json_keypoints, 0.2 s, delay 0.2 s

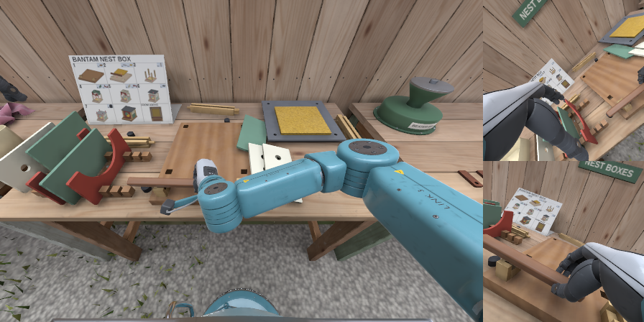R 432 129 90, 23 41 -88, 97 0 25, 18, tips 15 29 124, 24 63 125, 6 63 125. L 372 399 358, 0 0 -100, -100 0 0, 96, tips 15 12 123, 23 -106 124, 6 -106 125. Base. Head 0 48. Camera 154 0 493, 67 0 -74, 0 -100 0
{"right": {"points": [404.1, 80.1, 195.6, 413.5, 129.4, 85.0, 450.5, 129.2, 94.7], "thumb": [15.4, 29.4, 124.2], "index": [23.8, 62.6, 125.3], "middle": [6.1, 62.8, 124.8]}, "left": {"points": [372.4, 399.2, 478.1, 314.4, 399.2, 358.1, 430.4, 399.2, 358.1], "thumb": [15.1, 12.0, 123.1], "index": [23.3, -105.5, 124.3], "middle": [6.1, -106.2, 125.3]}, "base": [0.0, 0.0, 0.000], "head": [0.001, 0.838]}

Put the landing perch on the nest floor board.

{"right": {"points": [426.7, 79.6, 195.8, 425.2, 128.8, 85.7, 448.4, 128.7, 87.8], "thumb": [18.5, 54.5, 115.2], "index": [21.6, 48.6, 120.2], "middle": [5.7, 52.7, 120.7]}, "left": {"points": [372.5, 399.1, 478.1, 314.5, 399.1, 358.1, 430.5, 399.1, 358.1]}, "base": [0.2, -0.2, 0.000]}
